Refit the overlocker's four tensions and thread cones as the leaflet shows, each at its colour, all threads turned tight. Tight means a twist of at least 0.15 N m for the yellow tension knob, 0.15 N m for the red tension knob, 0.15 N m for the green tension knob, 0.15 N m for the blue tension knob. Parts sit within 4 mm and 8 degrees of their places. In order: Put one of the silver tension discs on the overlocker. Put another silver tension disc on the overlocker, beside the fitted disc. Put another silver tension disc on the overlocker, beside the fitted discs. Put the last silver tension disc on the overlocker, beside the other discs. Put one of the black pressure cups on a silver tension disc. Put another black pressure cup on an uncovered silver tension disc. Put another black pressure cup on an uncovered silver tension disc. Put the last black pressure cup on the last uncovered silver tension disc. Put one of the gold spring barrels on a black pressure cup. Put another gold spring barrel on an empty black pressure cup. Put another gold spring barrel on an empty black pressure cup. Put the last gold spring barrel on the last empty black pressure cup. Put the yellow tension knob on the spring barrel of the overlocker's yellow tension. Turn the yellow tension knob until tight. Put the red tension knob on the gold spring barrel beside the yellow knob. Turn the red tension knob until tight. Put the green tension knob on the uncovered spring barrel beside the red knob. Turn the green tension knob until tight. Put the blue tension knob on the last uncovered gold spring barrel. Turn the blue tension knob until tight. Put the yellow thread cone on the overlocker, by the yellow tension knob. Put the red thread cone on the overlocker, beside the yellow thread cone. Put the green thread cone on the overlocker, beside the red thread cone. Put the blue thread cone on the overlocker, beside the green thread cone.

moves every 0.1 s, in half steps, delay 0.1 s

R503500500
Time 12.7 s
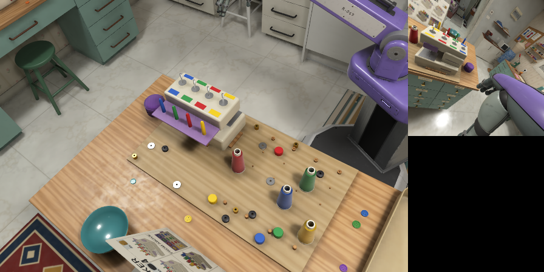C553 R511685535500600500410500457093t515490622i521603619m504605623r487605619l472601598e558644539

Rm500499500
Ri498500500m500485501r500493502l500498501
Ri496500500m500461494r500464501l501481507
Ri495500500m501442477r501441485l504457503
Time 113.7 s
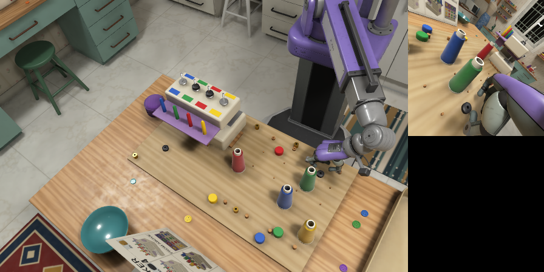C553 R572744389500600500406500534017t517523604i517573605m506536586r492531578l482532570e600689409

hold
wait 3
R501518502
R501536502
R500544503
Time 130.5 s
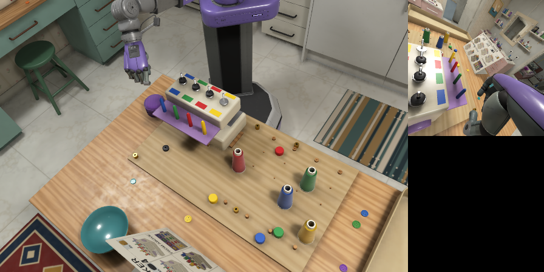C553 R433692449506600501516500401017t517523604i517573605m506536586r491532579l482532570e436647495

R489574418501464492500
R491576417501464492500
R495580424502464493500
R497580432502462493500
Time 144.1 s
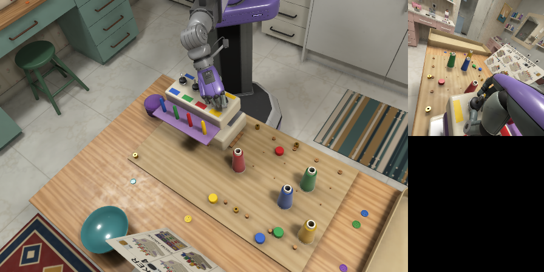C553 R495704436521598504516500401015t517524604i517571605m507536586r491531578l481532569e482659485

R498482501
R498464501t500501500i500499500l501500501
R497444500t500504499i500496499m500500499r500500498l501500500
R481440494498500501500t500502500i500499500m500500501r501500500l501500501
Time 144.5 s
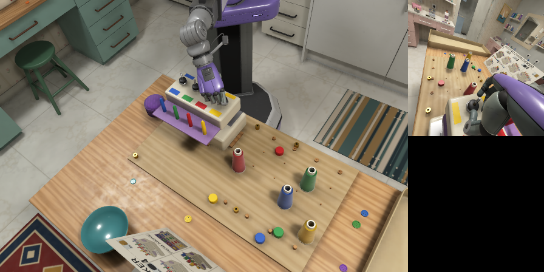C553 R495698436521598504516500401013t517525604i517571605m507536586r491531578l482532570e482654485

R455448486500500503500t500502499i500498499r500500499
R424464479499500506500i500500501r500500501
R401478471499498506500l500500501
R389494468499498506500t500499500
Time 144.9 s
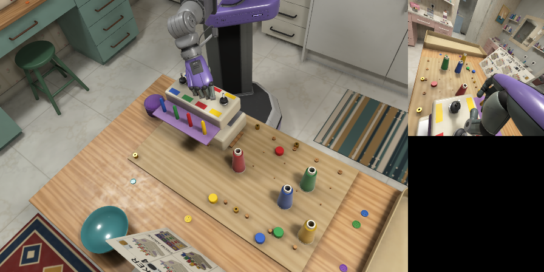C553 R481690432518598503517500401011t517527603i517569606m507536587r491531579l482532570e471647481

R386506465498500507500r500500499
R386516468499500508500r500500499
R387524469497500510500i500500499
R388532471497500510500
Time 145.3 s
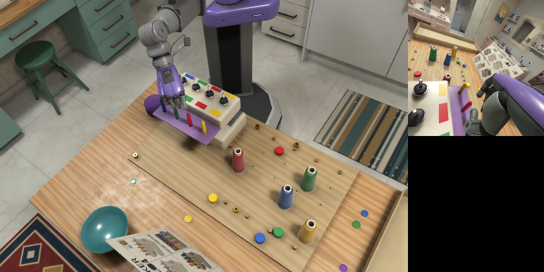C553 R459693425514599503517500402012t517526604i517569606m507536587r491531578l482532570e453648473

R392542476497500510500
R394548479499500508500
R397554482499500508500
R399560485497500510500
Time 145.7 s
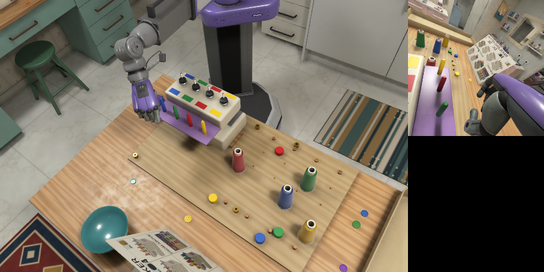C553 R440701421509600502518500402012t517526604i517569605m507536587r491531578l482532570e441654470

R402564489497500510500
R406570491499500508500
R411576494499500508500
R423586497498500507500
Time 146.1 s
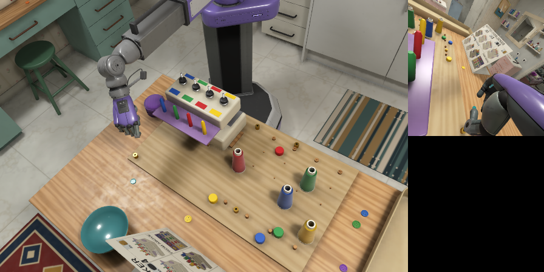C553 R418717419503600501518500402012t517526604i517569605m507536587r491531578l482532570e421668466

R437594499498500507500
R456594498
R474584499
R488566501
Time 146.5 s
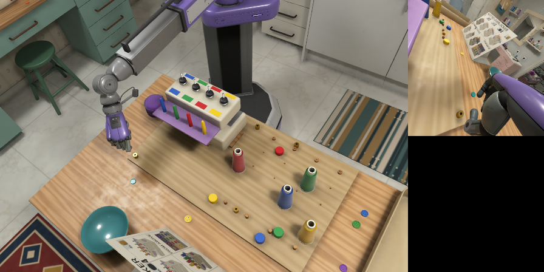C553 R408736418501600500518500402012t517526604i517569605m507536587r491531578l482532570e413684465

R497546502
R501528502
R501516502
R501506502
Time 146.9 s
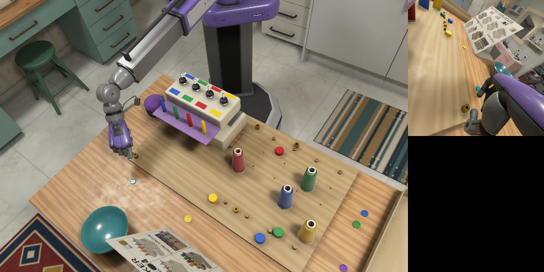C553 R407743418500600500518500402012t517526604i517569605m507536587r491531578l482532570e413690465

R501500502
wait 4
R503496500
hold
hold
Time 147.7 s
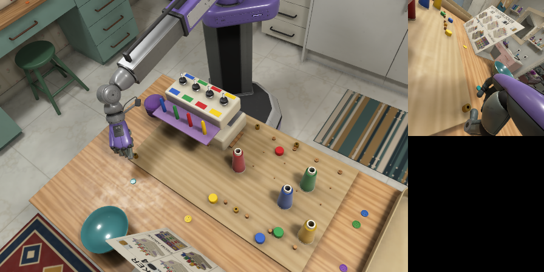C553 R407743418500600500518500402012t517526604i517569605m507536587r491531578l482532570e413690465

hold
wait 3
R500516503
R501534504
R501544502
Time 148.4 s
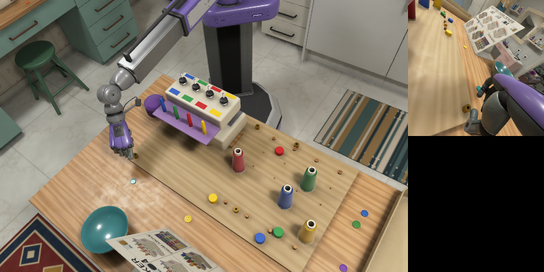C553 R407745418500600500518500402012t517526604i517569605m507536587r491531578l482532570e413693465

R501540502
R501528502
R501516502
R501508502
